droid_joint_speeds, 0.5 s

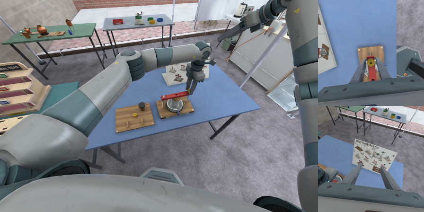R joints 79 34 -40 74 -107 83 -9, 841 -250 425, 55 45 -71, 63 -78 0, 71. L joints 84 -3 -86 63 -97 91 1, 669 -109 160, 0 0 -100, -90 -43 0, 39. Torso joints 725. Base. Camera 131 9 662, 60 10 -80, 16 -99 0

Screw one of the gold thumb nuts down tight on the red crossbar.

[0.00, 0.00, 0.00, 0.00, 0.00, 0.00, 0.00, 0.44, -0.06, 0.00, 0.11, 0.01, -0.10, 0.07, 2.05, 0.69, 0.000, 0.000, 0.000, 0.000]
